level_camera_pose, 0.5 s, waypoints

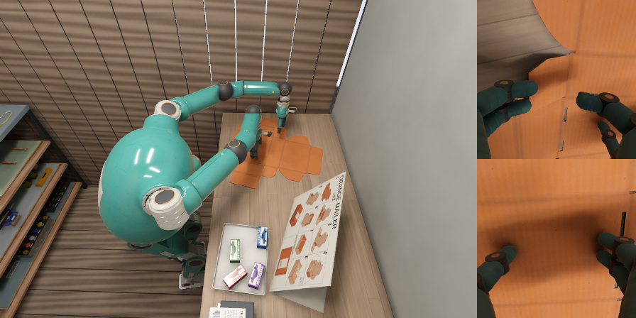R 90 1009 951, 12 99 -6, -29 -2 -96, 94, tips 0 -56 146, 12 55 147, -12 55 147. L 220 981 1074, 0 99 -15, -27 -15 -95, 43, tips 0 29 130, 12 -27 131, -12 -34 133. Base. Camera 1030, -1 75 66, 100 1 0
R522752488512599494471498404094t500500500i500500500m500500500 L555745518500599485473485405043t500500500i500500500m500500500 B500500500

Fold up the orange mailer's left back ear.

R523755488512599496471499404094i500499500m500501501 L551742505499599484473484405036i500498500m500515495
